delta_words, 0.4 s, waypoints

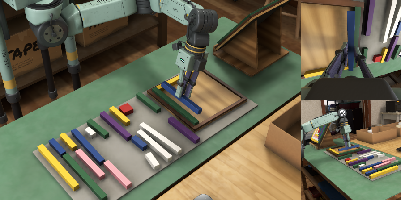R 104 896 1071, -21 97 -16, -75 -26 -60, 17. Base. Camera 1769, 0 66 75, 100 0 0

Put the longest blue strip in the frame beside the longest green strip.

R down 4 tipaway 0 close 5 B500500500
